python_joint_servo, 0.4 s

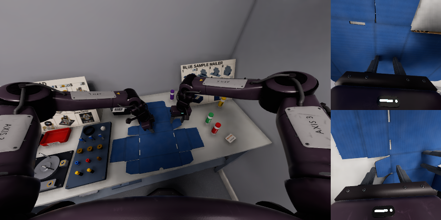R joints 95 21 -114 79 -62 14 141, 536 -71 57, -3 15 -99, -17 97 15, 60. L joints 92 31 -117 91 -50 6 70, 509 85 17, 5 -26 -96, 99 17 0, 40. Torso joints 767. Base. Head 0 49. Camera 133 2 625, 66 0 -75, 0 -100 0
right.servo_j([1.659, 0.366, -1.984, 1.385, -1.091, 0.245, 2.454])
right.gripper.move(0.060)
left.servo_j([1.598, 0.539, -2.033, 1.581, -0.869, 0.106, 1.226])
left.gripper.move(0.040)
torso.move(0.767)
base.move(0.000, 0.000, 0.000)
head.move(0.001, 0.852)

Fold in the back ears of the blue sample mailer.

right.servo_j([1.591, 0.484, -2.000, 1.360, -0.952, 0.334, 2.342])
left.servo_j([1.589, 0.537, -2.039, 1.575, -0.865, 0.101, 1.222])
torso.move(0.766)
head.move(-0.001, 0.850)
